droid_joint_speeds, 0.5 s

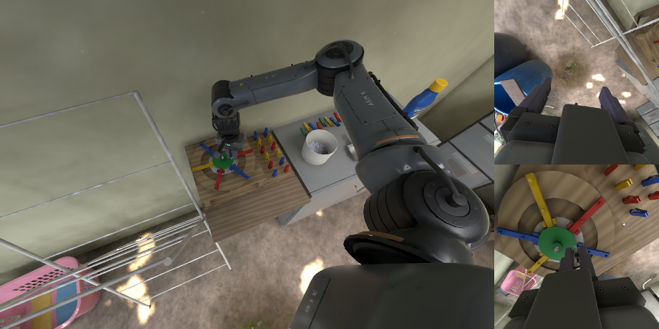R joints 89 55 -107 96 -72 -2 -162, 478 -347 169, -1 0 -100, -92 -39 0, 15. L joints 168 45 -126 128 -82 54 158, 320 250 554, 0 0 -100, 0 -100 0, 94. Torso joints 525. Base. Head -55 62. Camera 197 -53 832, 27 -39 -88, -82 -58 0

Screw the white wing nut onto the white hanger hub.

[0.07, -0.27, -0.18, -0.30, 0.13, 0.14, -0.14, 1.00, -0.01, 0.01, 0.00, 0.01, 0.01, -0.01, 0.01, 0.00, 0.005, 0.000, 0.000, 0.000, 0.00, 0.00]
